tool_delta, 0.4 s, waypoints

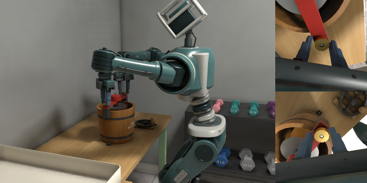R -84 395 1643, 1 100 -1, 87 0 49, 38. L -165 394 1420, 0 100 0, 60 0 -80, 38. Base. Camera 634, 0 23 97, 100 1 0

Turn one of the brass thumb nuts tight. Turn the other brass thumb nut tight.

R500501499500500394500 L499500500500500394500
